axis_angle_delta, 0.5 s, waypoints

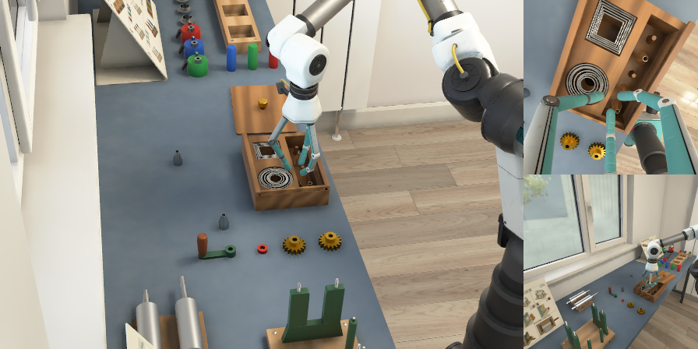R 251 -481 78, 0 0 -100, -87 49 0, 26, tips 0 -20 200, 17 10 200, -17 10 199. Base. Camera 1167 668 1287, -44 -62 -64, -83 56 3

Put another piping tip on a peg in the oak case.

position: 20.1 1.2 -1.1; rotation: 0.78 0.62 -0.08 0.1; gripper: 2.7; thumb: 0.0 0.0 0.0; index: 0.1 0.0 0.0; middle: 0.0 0.0 0.0
base: 0.0 0.0 0.0
